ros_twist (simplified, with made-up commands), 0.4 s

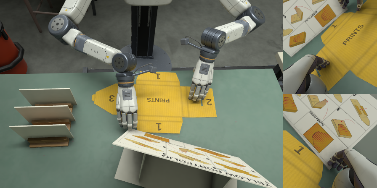R 704 -98 25, 24 2 -97, 97 4 24, 57, tips 15 11 124, 21 82 125, 4 83 125, -12 83 122, -27 85 109. L 559 171 20, -8 3 -100, -95 29 8, 96, tips 15 12 123, 21 -106 124, 4 -106 125, -13 -107 121, -28 -104 102. Camera 1067 -108 832, -50 5 -86, 5 100 3

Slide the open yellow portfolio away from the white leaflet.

right_twist: {linear: {x: 0.000, y: -0.001, z: -0.038}, angular: {x: -0.03, y: 0.03, z: -0.01}}
right_gripper: {position: 0.043}
right_thumb: {thumb_x: 0.003, thumb_y: 0.034, thumb_z: -0.003}
right_index: {index_x: 0.000, index_y: -0.017, index_z: -0.001}
right_middle: {middle_x: 0.000, middle_y: -0.010, middle_z: -0.001}
right_ring: {ring_x: 0.000, ring_y: -0.012, ring_z: 0.000}
right_little: {little_x: 0.000, little_y: -0.011, little_z: 0.000}
left_twist: {linear: {x: 0.000, y: 0.000, z: 0.000}, angular: {x: 0.00, y: 0.00, z: 0.00}}
left_gripper: {position: 0.096}
left_thumb: {thumb_x: 0.000, thumb_y: 0.000, thumb_z: 0.000}
left_index: {index_x: 0.000, index_y: 0.000, index_z: 0.000}
left_middle: {middle_x: 0.000, middle_y: 0.000, middle_z: 0.000}
left_ring: {ring_x: 0.000, ring_y: 0.000, ring_z: 0.000}
left_little: {little_x: 0.000, little_y: 0.000, little_z: 0.000}
